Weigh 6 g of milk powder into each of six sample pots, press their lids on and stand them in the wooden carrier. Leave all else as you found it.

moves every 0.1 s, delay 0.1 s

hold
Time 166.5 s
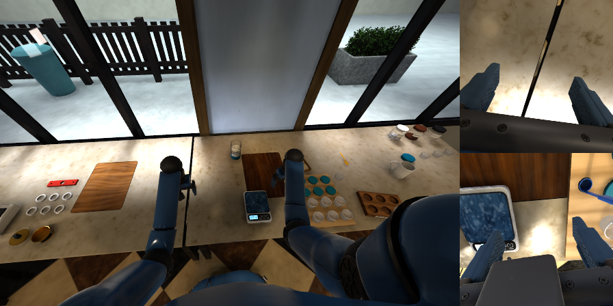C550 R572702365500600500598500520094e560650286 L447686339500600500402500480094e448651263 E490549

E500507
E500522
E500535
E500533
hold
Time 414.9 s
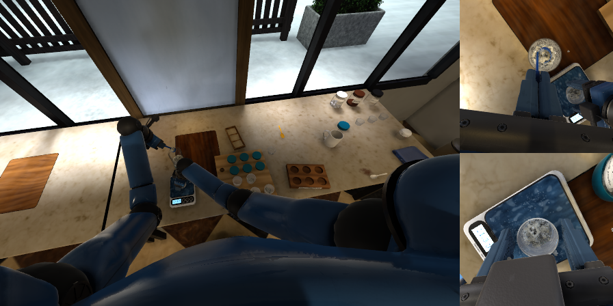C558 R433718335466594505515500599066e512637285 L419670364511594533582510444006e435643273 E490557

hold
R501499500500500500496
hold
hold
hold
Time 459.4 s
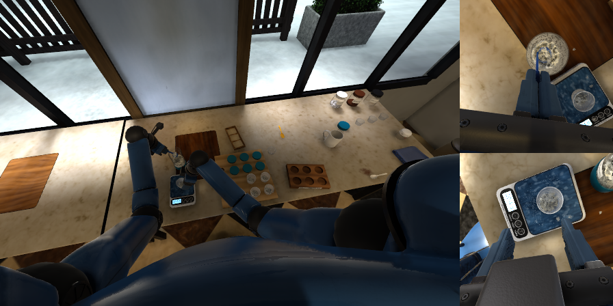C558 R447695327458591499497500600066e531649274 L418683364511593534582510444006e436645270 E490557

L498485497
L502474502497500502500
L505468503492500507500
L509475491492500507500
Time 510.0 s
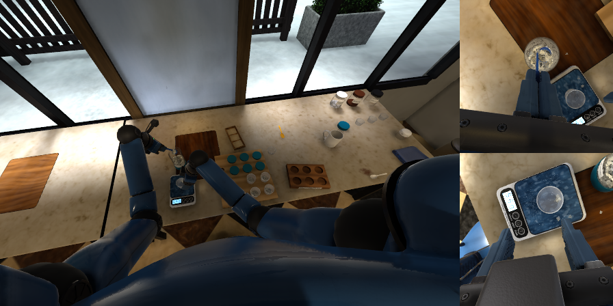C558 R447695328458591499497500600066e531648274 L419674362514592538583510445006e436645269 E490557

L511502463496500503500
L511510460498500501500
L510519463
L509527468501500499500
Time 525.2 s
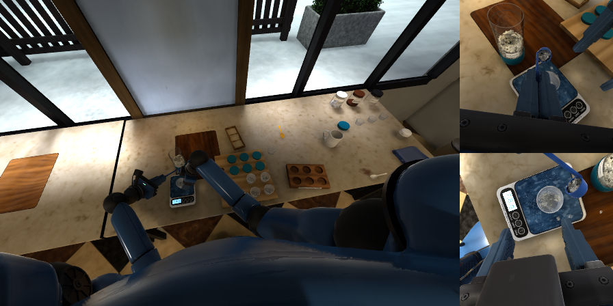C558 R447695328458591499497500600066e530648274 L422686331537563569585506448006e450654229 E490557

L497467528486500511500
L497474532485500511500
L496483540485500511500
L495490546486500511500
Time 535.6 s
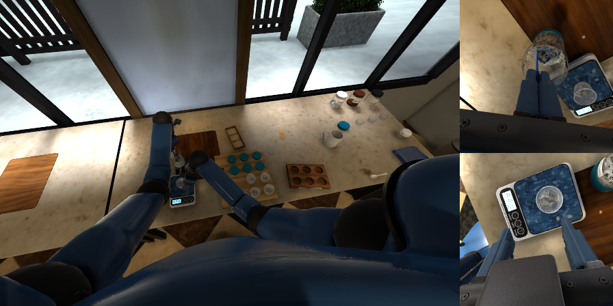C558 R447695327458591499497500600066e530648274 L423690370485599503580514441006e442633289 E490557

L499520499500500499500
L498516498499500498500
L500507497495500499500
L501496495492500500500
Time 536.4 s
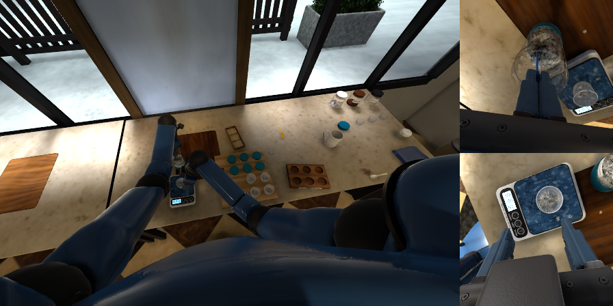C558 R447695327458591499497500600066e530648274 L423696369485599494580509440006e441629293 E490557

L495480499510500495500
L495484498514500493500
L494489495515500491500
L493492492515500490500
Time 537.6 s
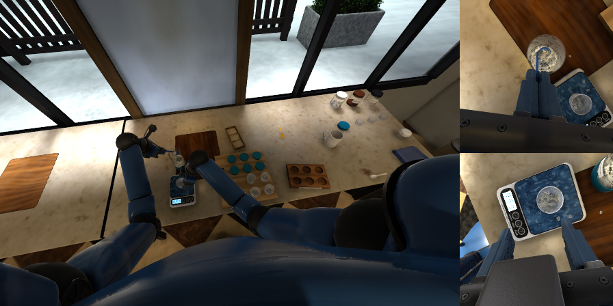C558 R447695328458591499497500600066e531648274 L417680362518589542583510445006e435646265 E490557

L509476490491500507500
L512489475493500505500
L513499465495500504500
L512505463496500503500
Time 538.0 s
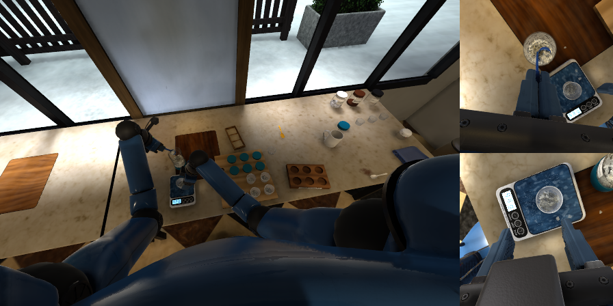C558 R447695327458591499497500600066e530648273 L420669357510594532582510444006e437645268 E490557

L511515464498500500500
L510525467501500499500
L509530470502500498500
L508530472502500498500
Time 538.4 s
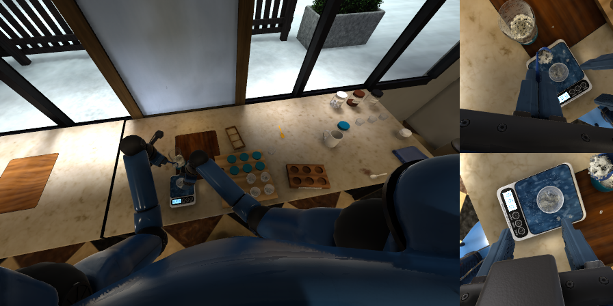C558 R447695328458591499497500600066e530648274 L426675342508595530582510444006e442651254 E490557

L507529474503500498500
L506526477504500497500
L502519482508500493500
L497512488513500490500
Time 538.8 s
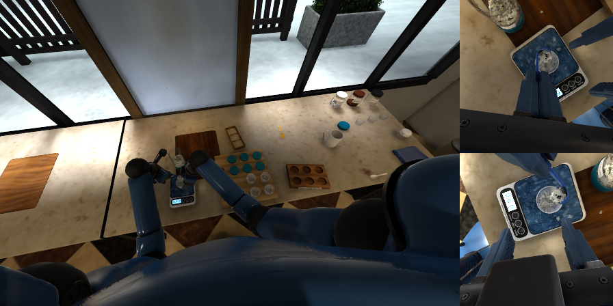C558 R447695327458591499497500600066e531648274 L429687332511594533583510444006e447654237 E490557

L494509492515500489500
L494509493514500490500
L496508495512500491500
L497506496510500493500
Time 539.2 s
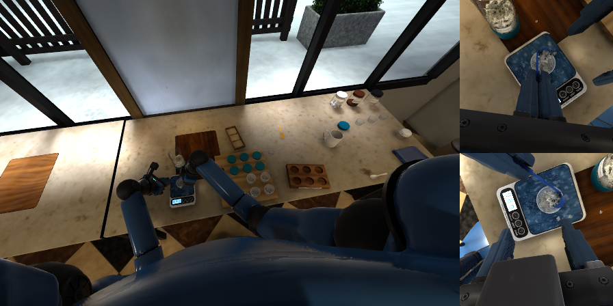C558 R447695328458591499497500600066e531648274 L427693326525581552584508446006e451654226 E490557

L498503498506500496500
hold
hold
hold
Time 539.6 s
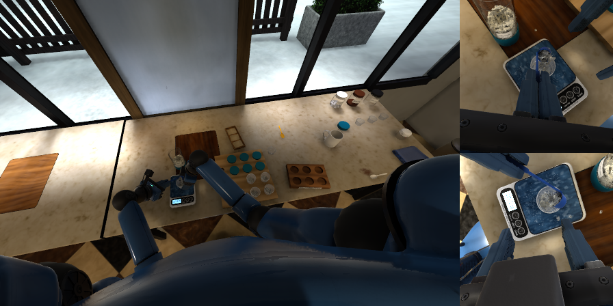C558 R447695327458591499497500600066e530648274 L426695325531574560585508447006e453654224 E490557

hold
hold
hold
hold
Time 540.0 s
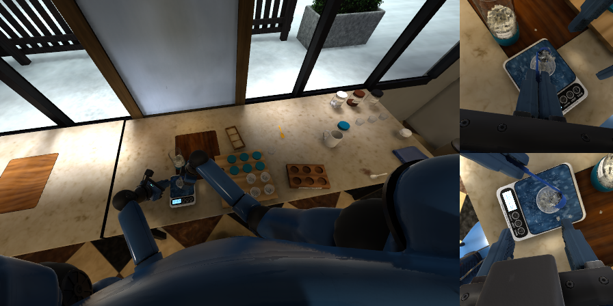C558 R447695327458591499497500600066e531648274 L426695325531574560585508447006e453654224 E490557

L499509496508500493500
L497514494514500488500
L499504498503500497500
L503492504489500509500
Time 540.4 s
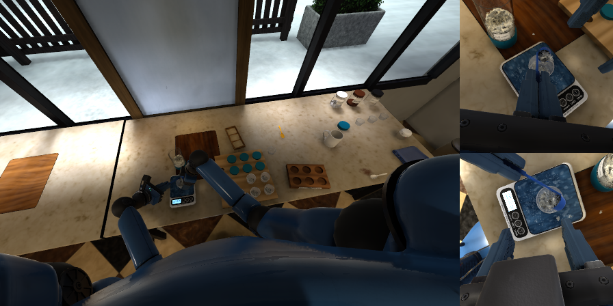C558 R447695327458591499497500600066e530648274 L426697324536567565585506447006e455654223 E490557

L503491504490500509500
L501496502
hold
hold
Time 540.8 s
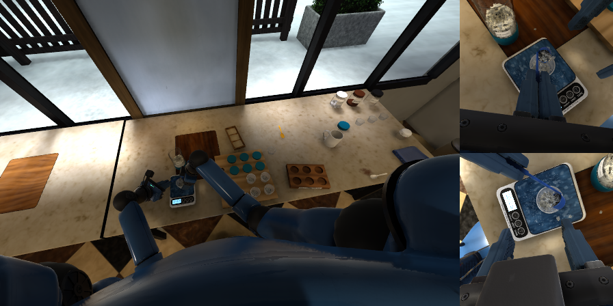C558 R447695327458591499497500600066e530648274 L426696325531574560584508447006e453654224 E490557

hold
hold
hold
L498511495512500490500
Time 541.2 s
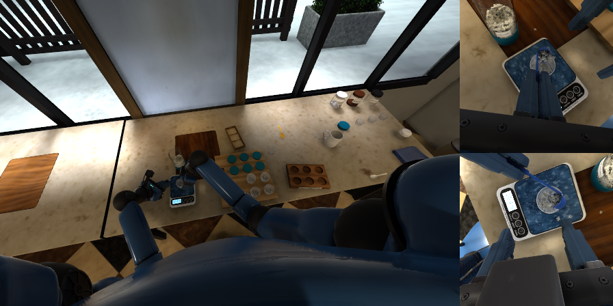C558 R447695328458591499497500600066e531648274 L427696325531573560584508447006e453654224 E490557

L495519492523500481500
L496508495512499491500
L500492502493499506500
L503490503489500509500
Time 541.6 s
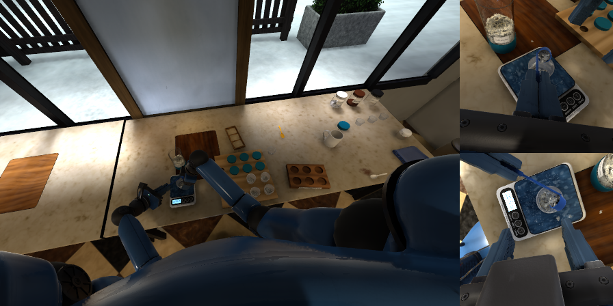C558 R447695327458591499497500600066e531648274 L425700323541555573586505448006e456654223 E490557

hold
hold
L500500500
hold
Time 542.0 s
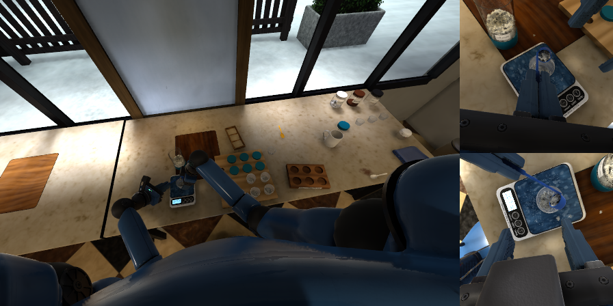C558 R447695327458591499497500600066e530648274 L426698324536565567585507448006e455654223 E490557

hold
hold
L498511497512500490500
L495520493524500481500
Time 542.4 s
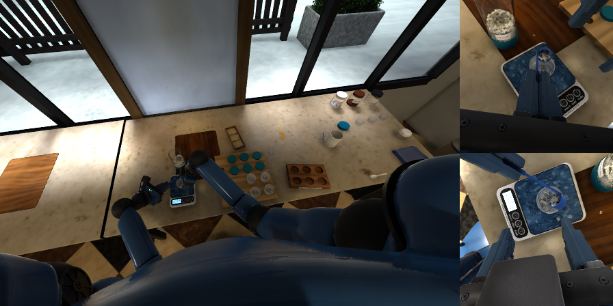C558 R447695327458591499497500600066e531648274 L426698324536565567585506448006e455654223 E490557

L495510495513499490500
L500493502494500506500
L503490503489500509500
L502494501
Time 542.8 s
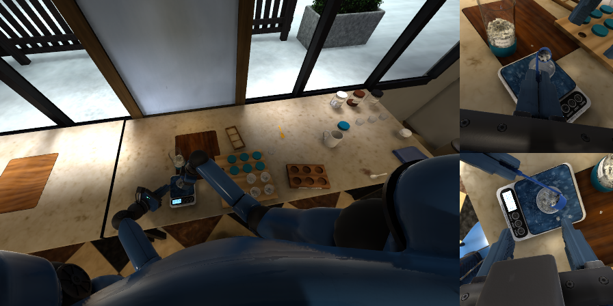C558 R448695327458591499497500600066e531648274 L425701323543550575586505448006e456654224 E490557

hold
L500500500500500500500
hold
hold
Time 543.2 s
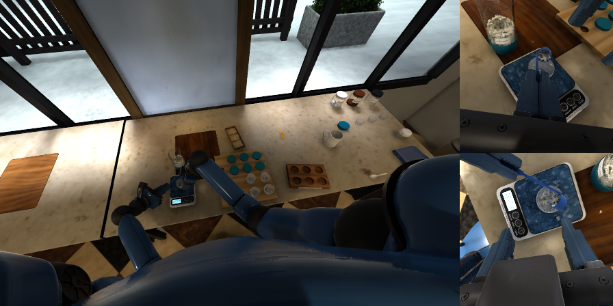C558 R447695327458591499497500600066e530648274 L425700323540555573586505449006e456654223 E490557

L498509498510501492500
L497518495520501484500
L496514495517499487500
L499499499500499501500
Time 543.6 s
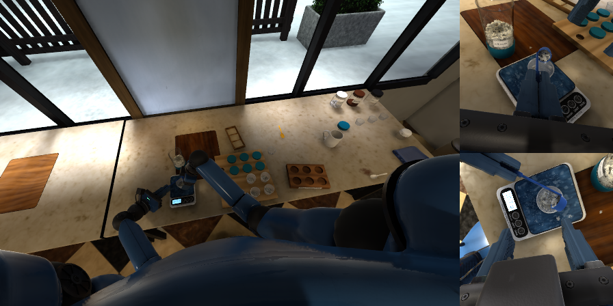C558 R447695328458591499497500600066e530648274 L424704322547538580586503448006e454654226 E490557

L501489502489500509500
L502491502492500507500
hold
hold
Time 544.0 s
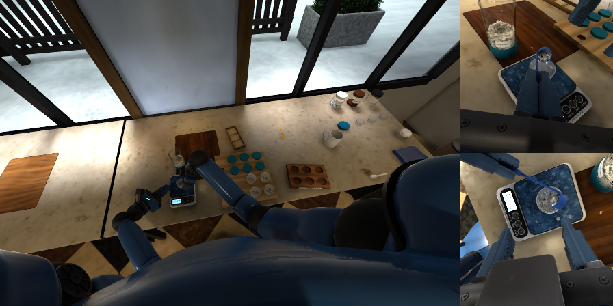C558 R447695327458591499497500600066e530648274 L424702322544545578586504449006e455654225 E490557

L499500500
hold
hold
L500507498508500493500
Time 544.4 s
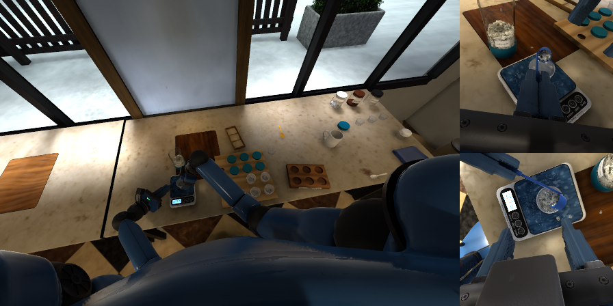C558 R447695327458591499497500600066e531648274 L425702322544545578586504449006e456654224 E490557

L499514497516500487500
L496516496519500485500
L497506498507500494500
L500493501491500507500
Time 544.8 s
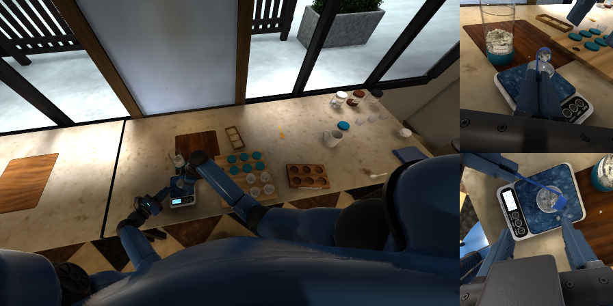C558 R447695328458591499497500600066e530648274 L424707321549521584586501449006e449654230 E490557

L503490502488500510500
L502494500
L501498499
hold
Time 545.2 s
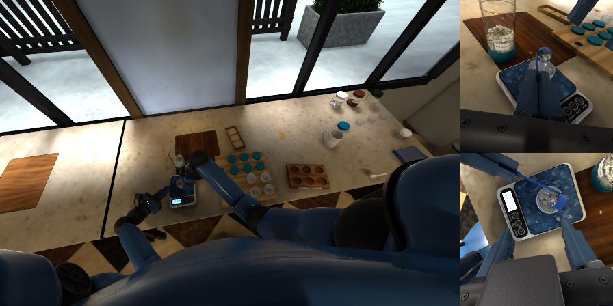C558 R447695327458591499497500600066e531648274 L424705322547534582586503449006e453654227 E490557

hold
hold
hold
L500505499507500495500
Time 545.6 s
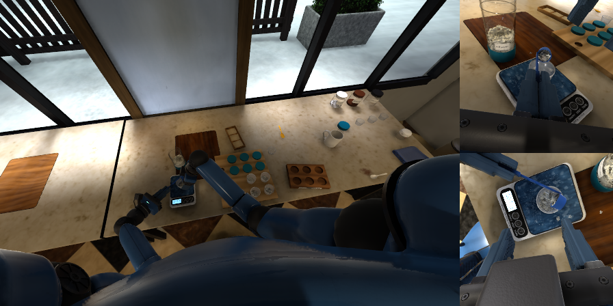C558 R447695327458591499497500600066e531648274 L424705321547533582586503449006e454654227 E490557

L500510498514500489500
L498511498516500487500
L497509498513500490500
L499502500500500500500
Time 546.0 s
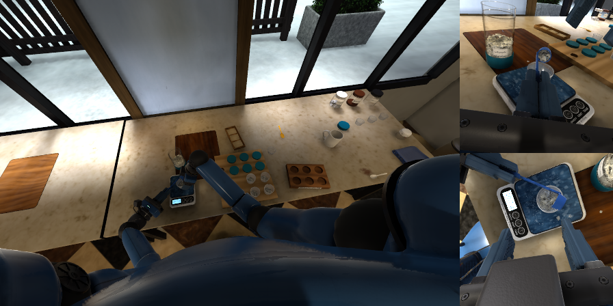C558 R447695328458591499497500600066e530648274 L423708321550513586586500450006e446654232 E490557

L502494501488500509500
L503492500489500508500
hold
hold
